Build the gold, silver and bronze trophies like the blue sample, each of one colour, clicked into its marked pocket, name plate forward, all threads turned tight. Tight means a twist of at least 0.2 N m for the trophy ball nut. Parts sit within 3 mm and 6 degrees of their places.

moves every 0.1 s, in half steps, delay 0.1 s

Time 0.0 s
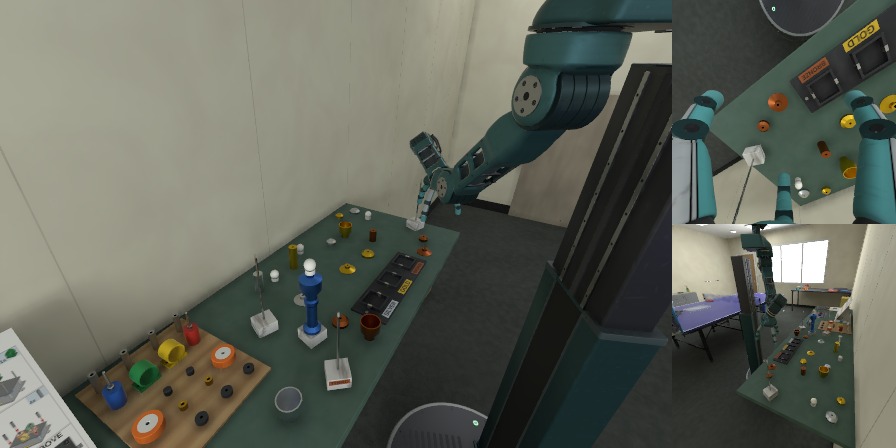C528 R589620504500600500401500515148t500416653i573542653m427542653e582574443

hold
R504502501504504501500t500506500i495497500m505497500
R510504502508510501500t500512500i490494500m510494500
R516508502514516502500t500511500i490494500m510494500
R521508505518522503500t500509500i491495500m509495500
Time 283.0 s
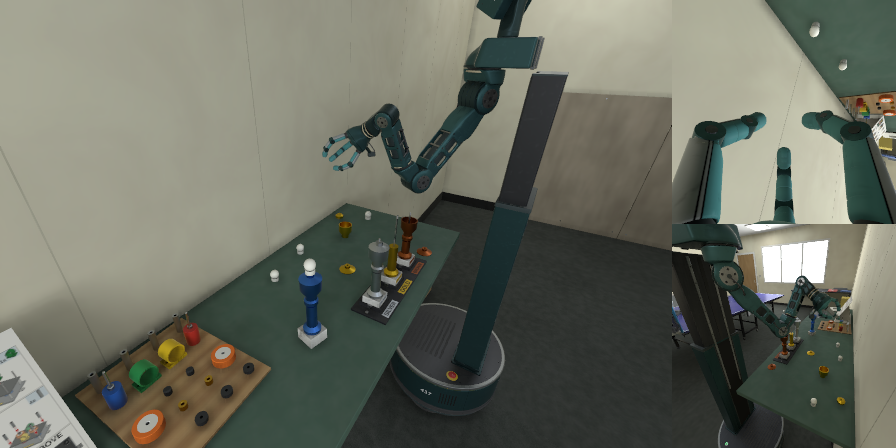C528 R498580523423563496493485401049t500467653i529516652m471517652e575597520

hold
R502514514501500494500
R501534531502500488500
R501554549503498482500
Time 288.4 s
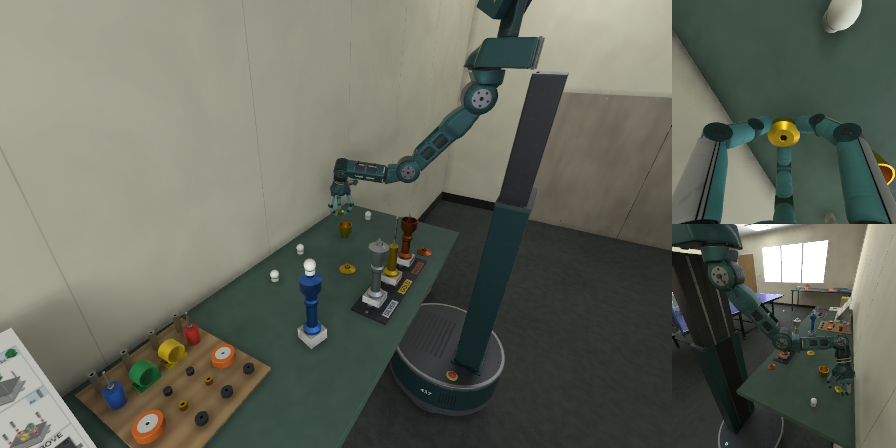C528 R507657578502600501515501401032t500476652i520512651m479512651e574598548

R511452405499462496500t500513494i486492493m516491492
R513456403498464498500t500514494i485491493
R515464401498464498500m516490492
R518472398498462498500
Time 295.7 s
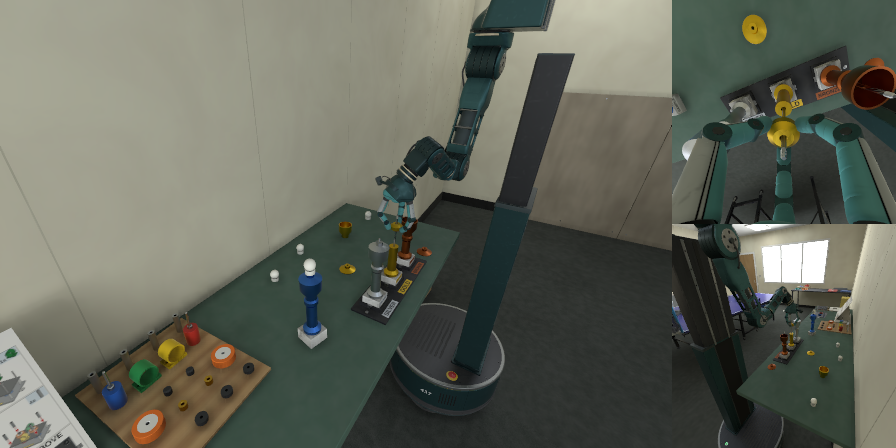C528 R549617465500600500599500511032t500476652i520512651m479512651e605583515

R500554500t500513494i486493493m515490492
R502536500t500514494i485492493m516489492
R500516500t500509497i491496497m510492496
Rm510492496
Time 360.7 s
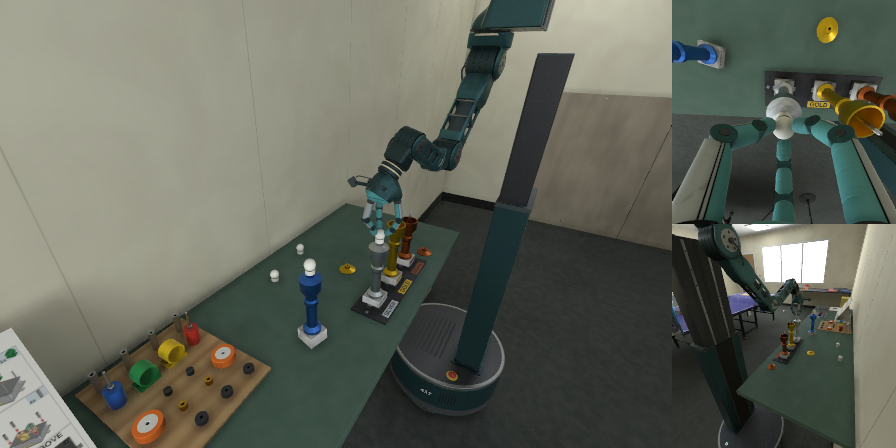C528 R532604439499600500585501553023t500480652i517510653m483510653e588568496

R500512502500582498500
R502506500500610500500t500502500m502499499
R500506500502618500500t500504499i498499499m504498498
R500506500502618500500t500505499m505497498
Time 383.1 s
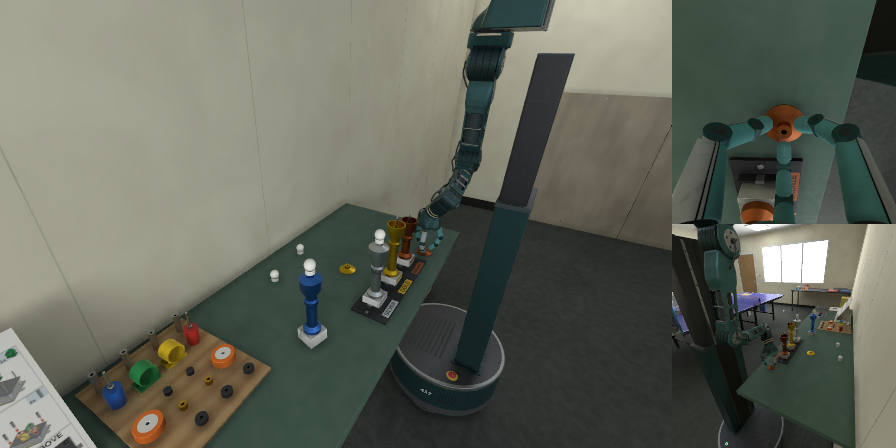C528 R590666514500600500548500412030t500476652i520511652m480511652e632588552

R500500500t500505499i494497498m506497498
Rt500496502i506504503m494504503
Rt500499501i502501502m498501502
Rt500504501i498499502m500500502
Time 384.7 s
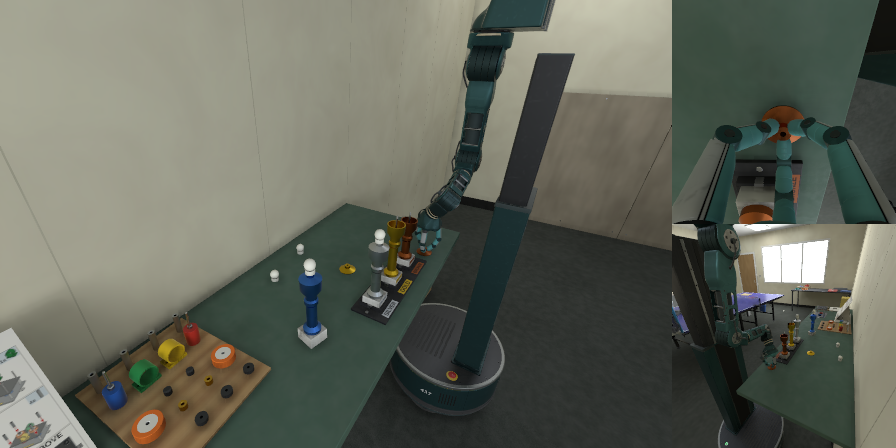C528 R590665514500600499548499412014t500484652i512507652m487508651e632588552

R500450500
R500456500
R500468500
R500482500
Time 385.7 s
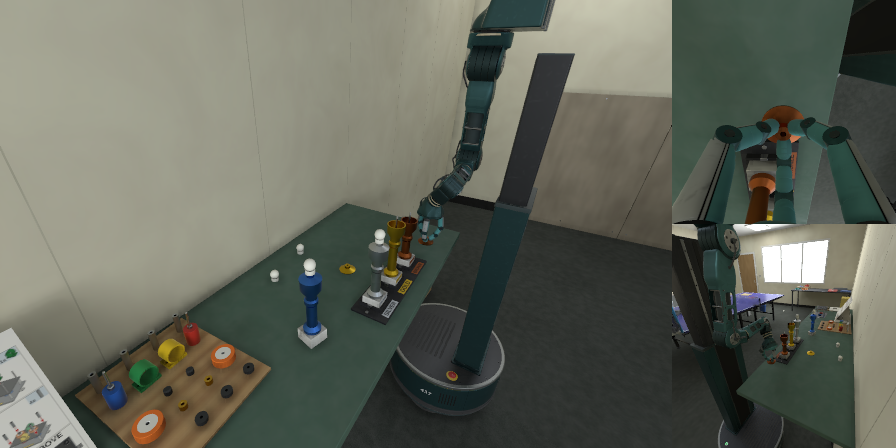C528 R591654514500600500548500413014t500484652i512507652m487508652e633588554

Ri482492489m518491489 B485500500
Ri482492489m518491489 B469500500
Ri482492490m518491490 B454500500
Ri482492490m518492490 B446500500
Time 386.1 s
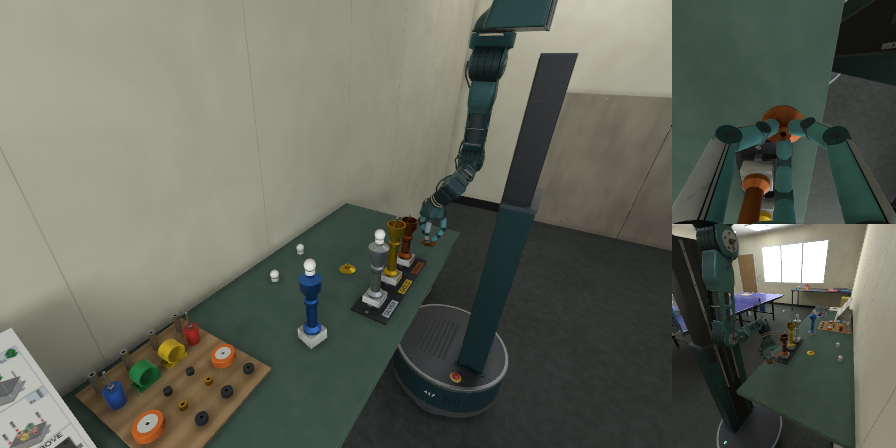C528 R594654511501600499548499413014t500484652i512507652m487508652e638588551

Ri482492490m518492490 B444500501
Ri481492490m518492490 B448500501
Ri481493490m518492490 B458500500
Rt500517491i481493489m518492489 B472500500
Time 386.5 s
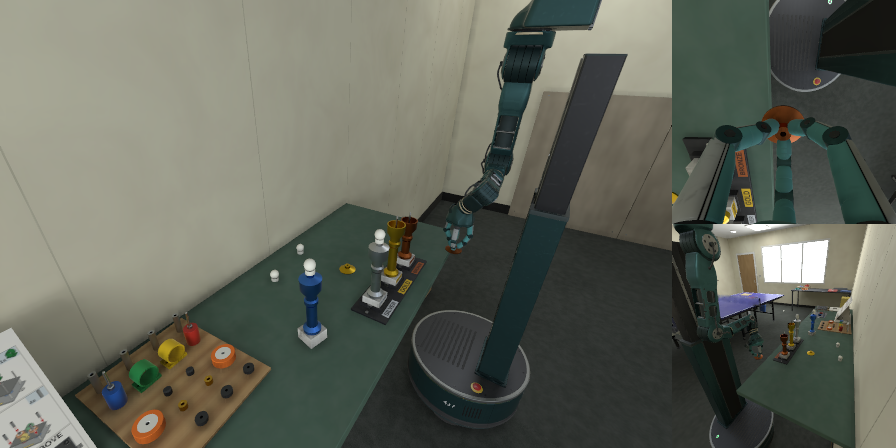C528 R615654497500600500549500413014t500484652i512507652m487508652e657588539

R493502505i481493489m518492490
Ri481493489m518492490 B499500496
Ri481493489m518492490 B502500490
Ri481493489m518492490 B501500482
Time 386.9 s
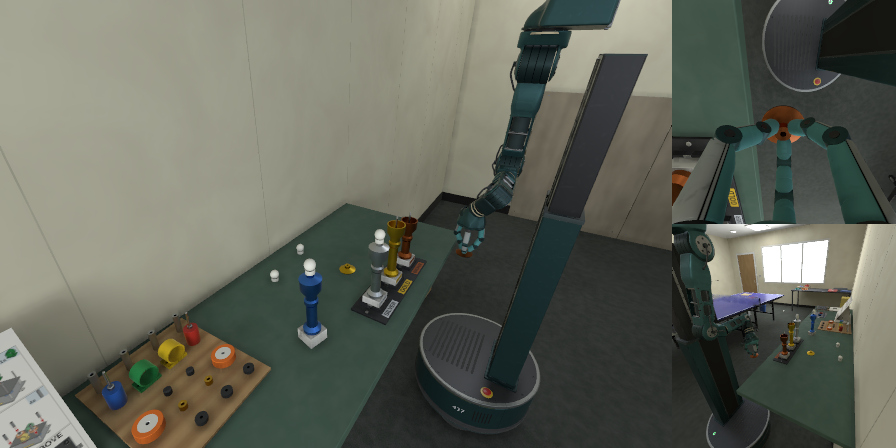C528 R621654494500600500548500412014t500484652i512507652m487508652e663588535

Ri481493489m518492490 B500500474
Ri481493489m518492490 B499500467
Ri481494489m518493490 B499500461
Ri481494489m518493490 B500500455
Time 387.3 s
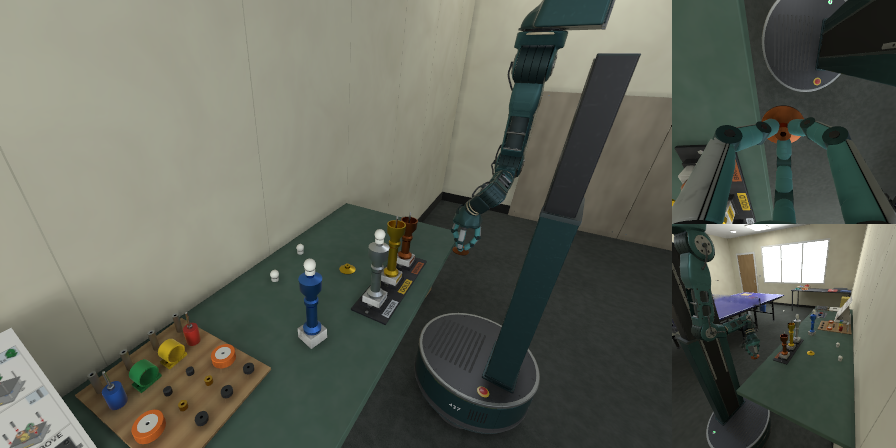C528 R619654498500600500542500409014t500484652i512507652m487508652e665588535

Ri481494489m518493490 B500500448
R497500504i481494489m518493490 B500500443
Ri481494489m518493490 B500500438
Ri481494490m518493490 B500500433
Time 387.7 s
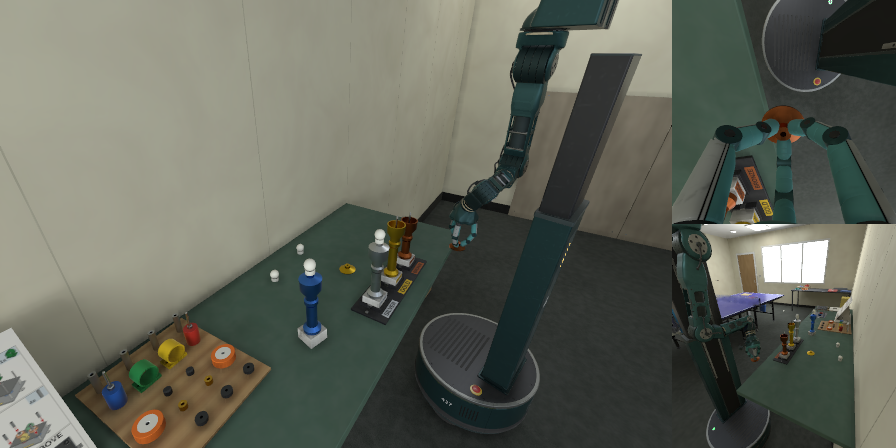C528 R618654505500600499529499404014t500484652i512507652m487508652e669588536

Ri481494490m518493490 B500500428
Ri481494490m518493490 B500500424
Ri481494489m518493490 B500500421
Ri481495489m518493490 B500500418
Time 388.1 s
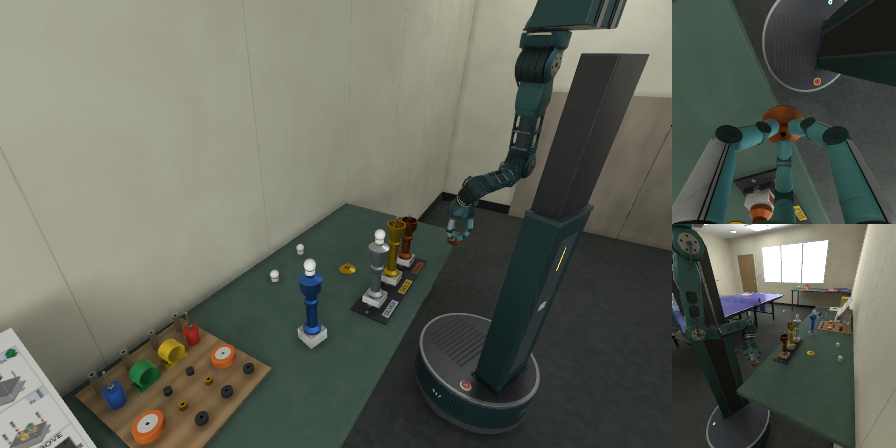C528 R619654516500600500508500400014t500484652i512507652m487508652e674587535

Ri480495490m519493490 B500500416
Ri480495490m519493490 B500500414
Ri480495490m519493490 B500500413
Ri480495490m519493490 B500500412
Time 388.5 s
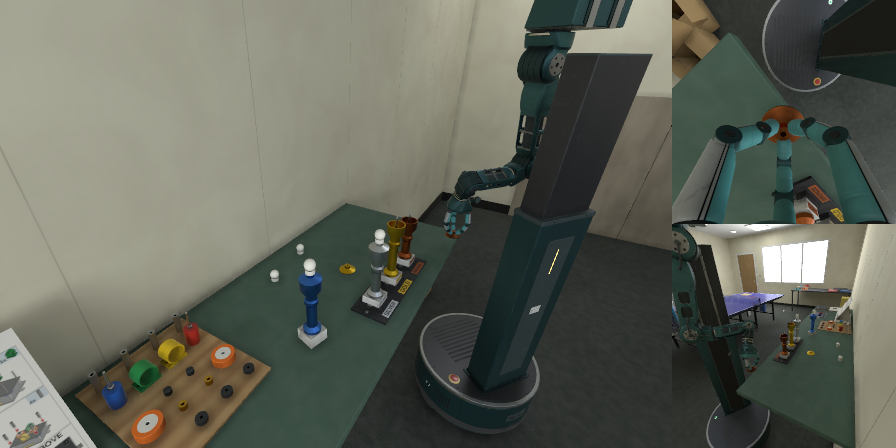C528 R622654529500600500484499401014t500484652i512507652m487508652e681587534

Ri480495490m519493490 B500500412
Ri480495490m519493490 B500500412
Ri480495490m519493490 B500500414
Ri480495489m519493489 B500500415
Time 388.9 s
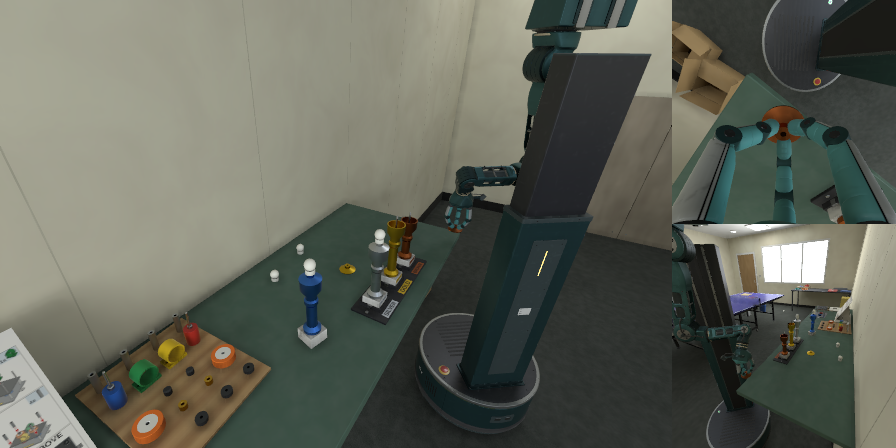C528 R629654540500600500460499409014t500484652i512507652m487508652e687587530

Ri480495489m519493489 B500500418
Ri480495489m519493489 B500500421
Ri480495490m519494490 B500500426
Ri480495490m519494490 B500500429
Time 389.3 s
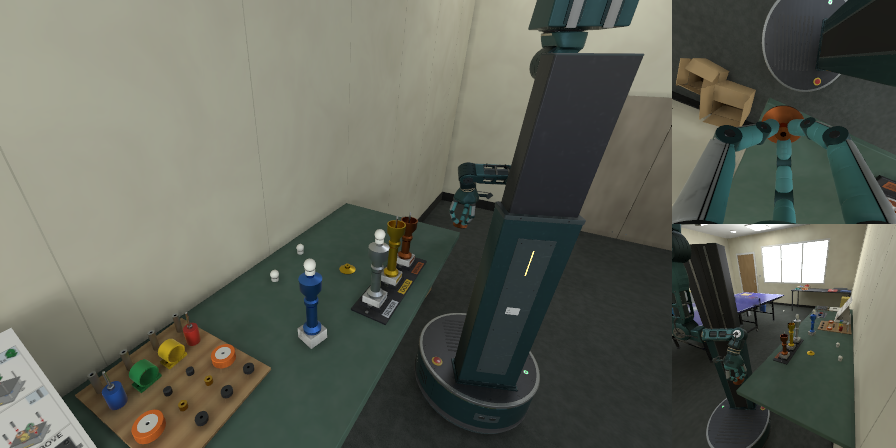C528 R637654549500600500439499421014t500484652i512507652m487508652e691587526

Ri480495490m519494490 B500500434
Ri480495489m519494489 B500500438
Ri480495489m519494489 B500500444
Ri480496489m519494489 B500500450
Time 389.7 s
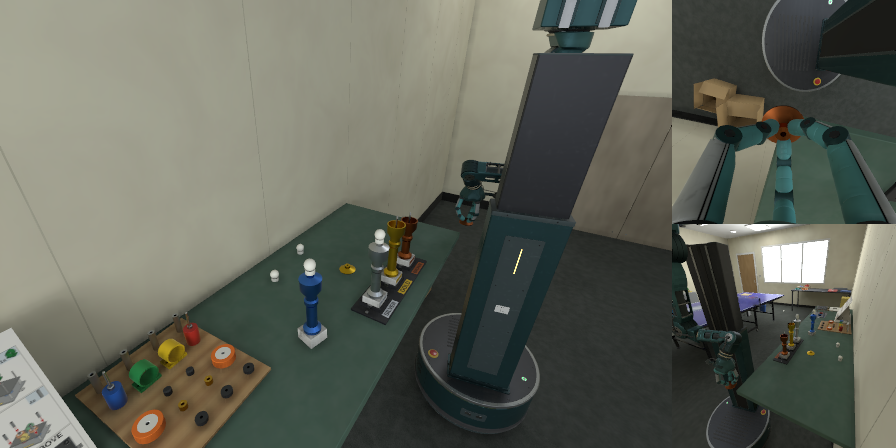C528 R646654555500600500425499434014t500484652i512507652m487508652e694587521

Ri480496489m519494490 B500500457
Ri480496489m519494490 B500500463
Ri480496489m519494490 B500500470
Ri480496490m518495491 B500500477
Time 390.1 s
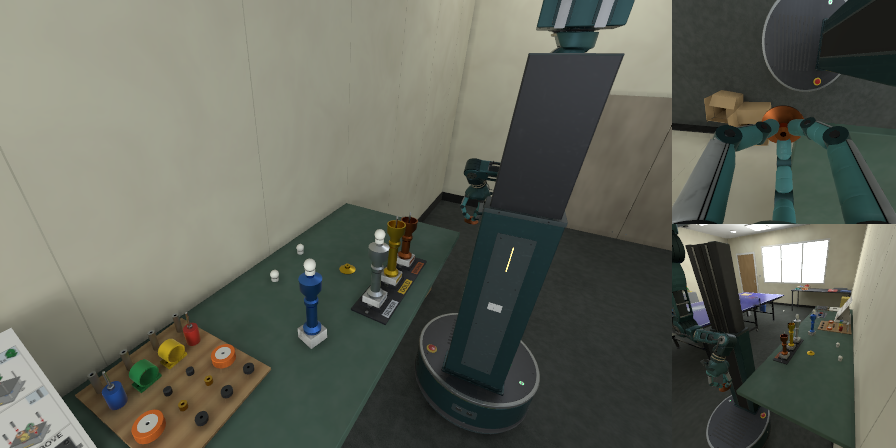C528 R652654558500600500417499445014t500484652i512507652m487508651e696587518

R498500500i480496490m518495491 B500500484
Ri480496490m519495491 B500500491
Ri480496490m519494490 B499500497
Ri480496490m519494490 B495500500
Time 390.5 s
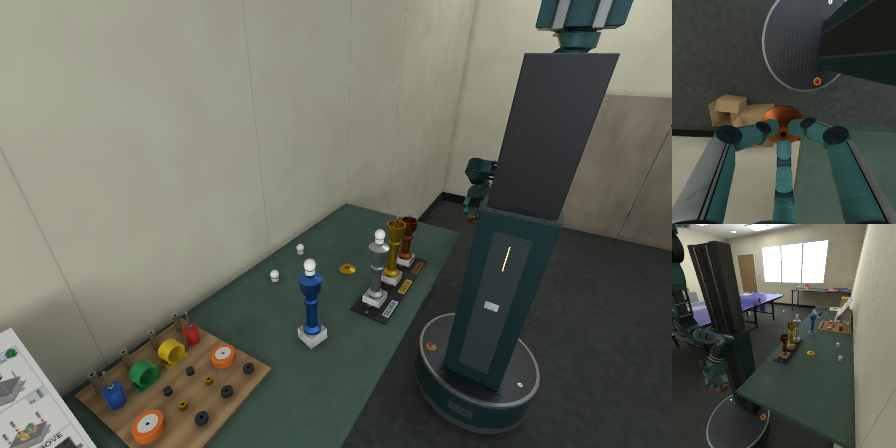C528 R655654559499600500414500449014t500484652i512507652m487508652e696588517

Ri480496490m520494490 B489500500
Ri480496490m520494490 B483500500
Ri480496490m520494490 B477500500
Ri480496490m519495490 B471500500
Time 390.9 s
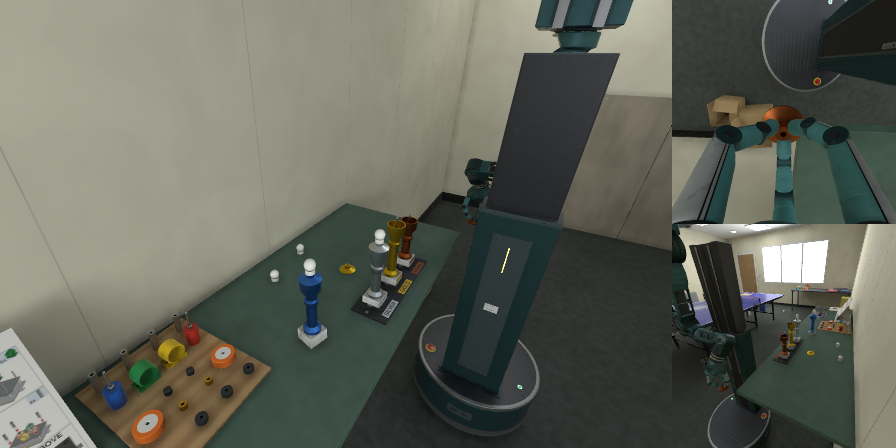C528 R653654556499600500414499449014t500484652i512507652m487508652e694588514

Ri480496490m519495490 B465500500
Ri480496490m519495490 B460500500
Ri479497490m519495490 B455500500
Ri479497490m519495490 B450500500
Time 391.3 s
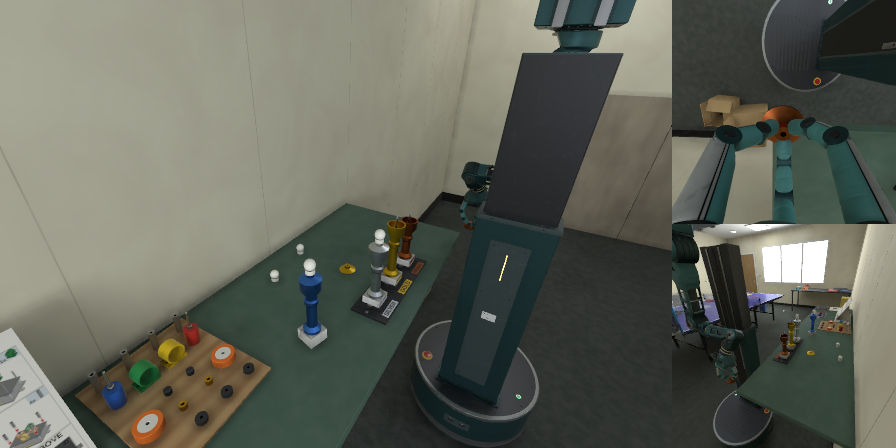C528 R644654542499600500414499449014t500484652i512507652m487508652e684588498

Ri479497490m519495490 B445500499
Ri479497490m520495490 B441500499
Ri479497490m520495490 B437500499
Ri479497490m519495490 B433500500
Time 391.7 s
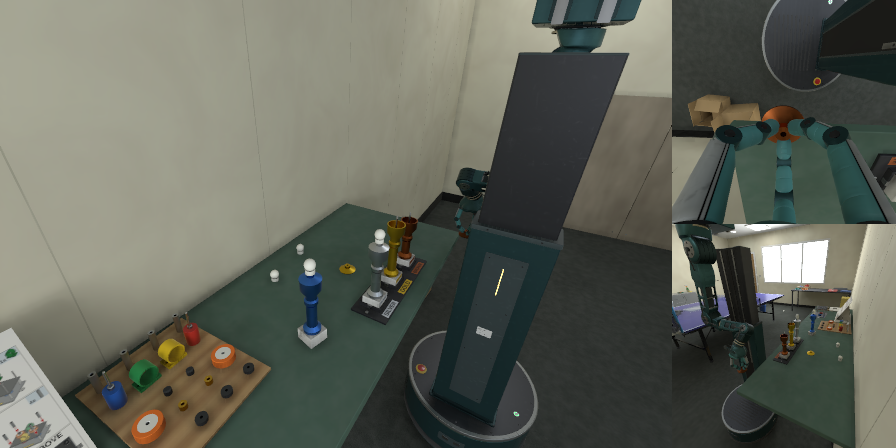C528 R633654525499600500414499450014t500484652i512507652m487508652e675588483

Ri479497490m519495490 B431500500
Ri479497490m520495490 B429500499
Ri479497490m520495490 B426500499
Ri479497490m520495490 B424500499
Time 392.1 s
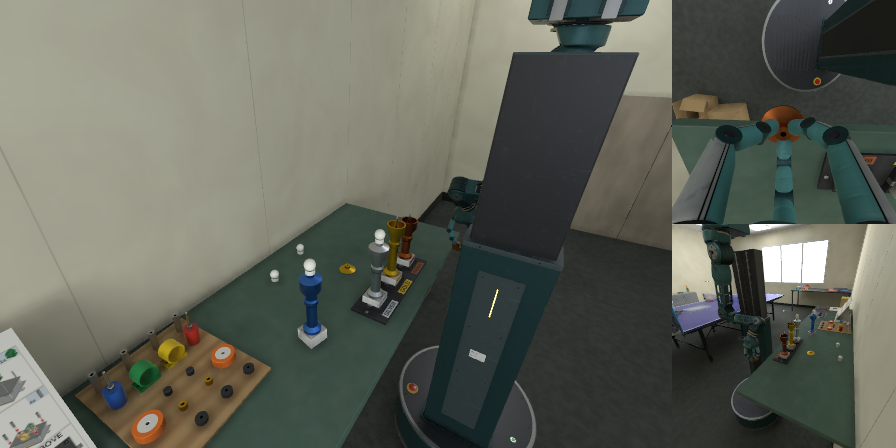C528 R618654500500600500414500450014t500484652i512507652m487508652e659588458

Ri479497490m520495490 B424500500
Ri479497490m520495490 B424500499
Ri479497489m520496490 B423500499
Ri479497489m520496490 B424500499
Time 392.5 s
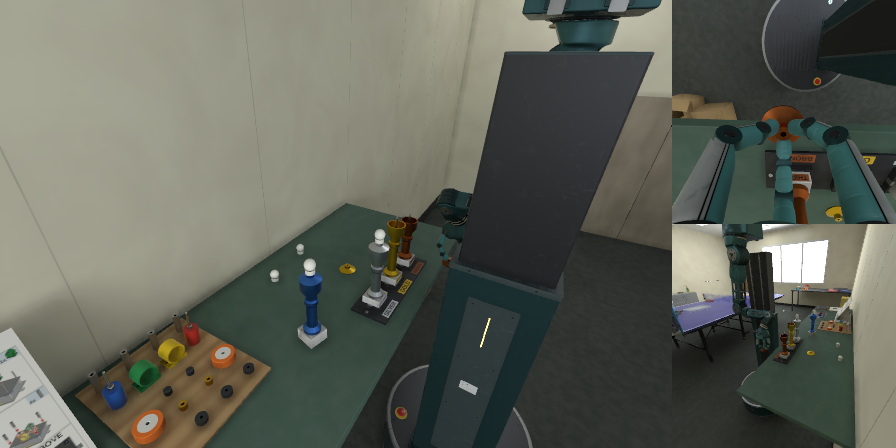C528 R601654473500600500414500450014t500484652i512507652m487508652e642588431

Ri479497490m520496490 B425500500
Ri479497490m519496490 B427500500
Ri479497490m519496490 B428500499
Ri479496490m520496490 B431500499
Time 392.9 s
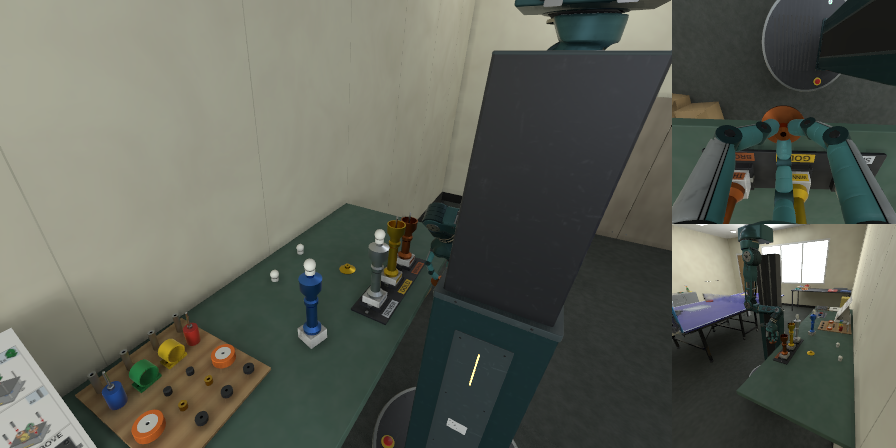C528 R584654447500600500413500450014t500484652i512507652m487508652e625588405

Ri479496490m520496490 B434500499
Ri479497490m520496490 B437500500
Ri480497490m520496490 B441500500
Ri480497490m520496490 B446500500
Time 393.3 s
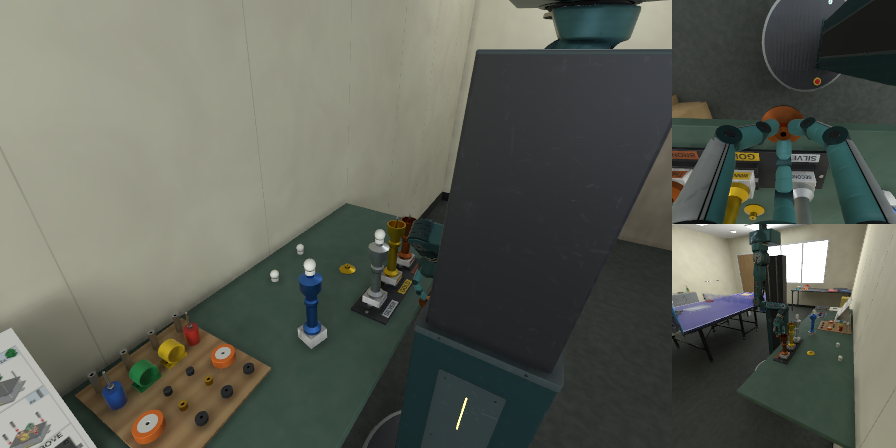C528 R569654423500600500413500450014t500484652i512507652m487508652e610588381

Ri479496489m520496490 B450500499
Ri479496489m520496490 B455500499
Ri479496489m520496490 B460500500
Ri479496489m520497490 B465500500
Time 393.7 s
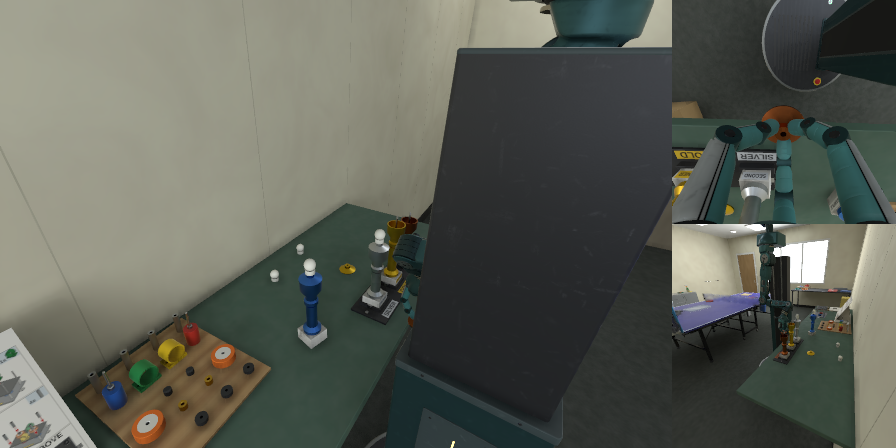C528 R557654405500600500413500450014t500484652i512507652m487508652e599588363

Ri479496489m520497490 B471500500
Ri479496489m520497490 B477500500
Rt499516491i479496489m520497490 B483500500
Ri479496489m520497490 B489500500
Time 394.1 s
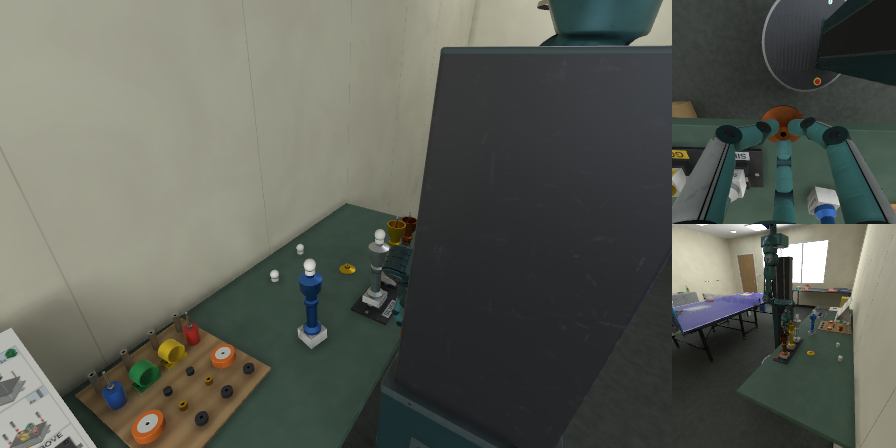C528 R550654394500600500413500450014t500484652i512507652m487508652e592588352

Ri480496490m520497491
Ri480497490m520497491 B499500503
Ri480497490m519497491 B500500509
Ri479496489m521497490 B500500517
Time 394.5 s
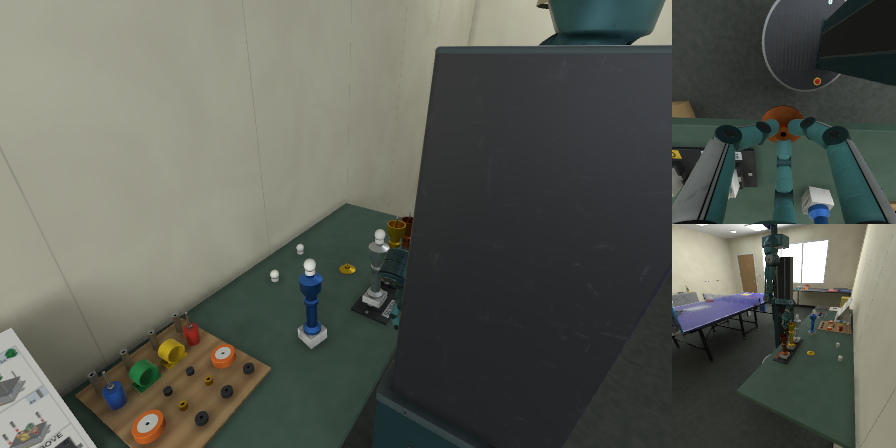C528 R549654392500600500413500450014t500485652i512507652m486508652e590588350

Rt499516492i479496489m521497490 B500500524
Rt499516492i479496489m520497490 B500500531
Rt499516492i479496489m520497490 B500500537
R500500500500498500500t499516492i479496489m521497490 B500500543
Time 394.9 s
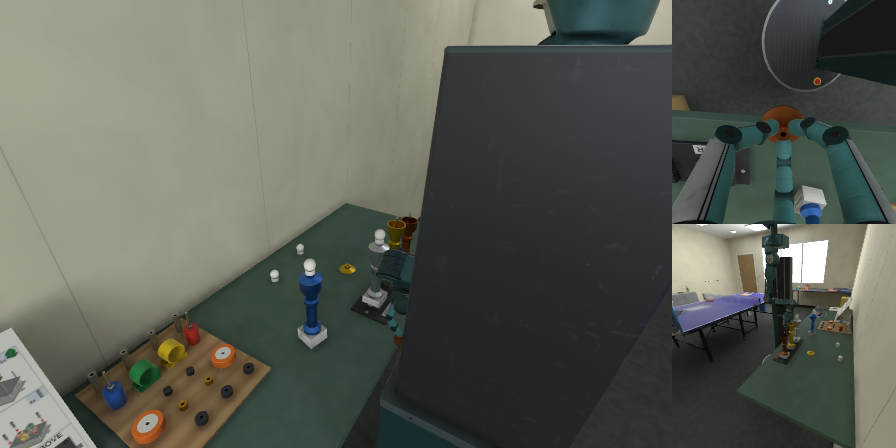C528 R546654391500600500417500445014t500485652i512507652m486508652e590588351

Rt499516492i479496490m521497490 B500500549
R500500500t499516492i479496490m521497490 B500500555
Rt499516492i479496490m521497490 B500500561
Rt499516492i480496490m521496490 B500500566
